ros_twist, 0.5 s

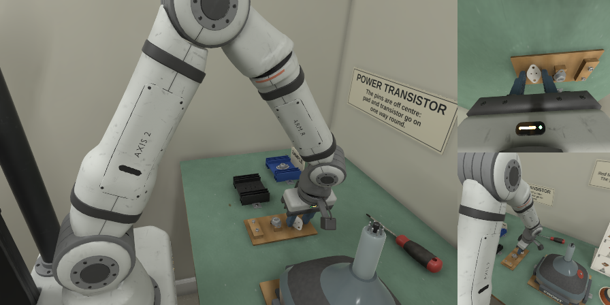R 494 121 785, 0 35 -94, -100 2 0, 34. Camera 189 -386 1285, 21 86 -47, 97 -24 -1

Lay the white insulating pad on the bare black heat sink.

twist: {linear: {x: -0.002, y: 0.001, z: -0.001}, angular: {x: 0.00, y: 0.00, z: 0.00}}
gripper: {position: 0.028}
